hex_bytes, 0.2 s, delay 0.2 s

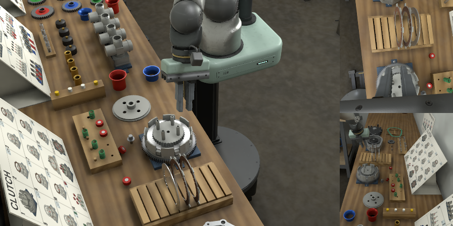R -3 817 900, -6 93 -37, -93 -18 -32, 14. Base. Camera 1024, -3 68 73, 100 5 0

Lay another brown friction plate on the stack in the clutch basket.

8FA88B992872815816DFF800800800
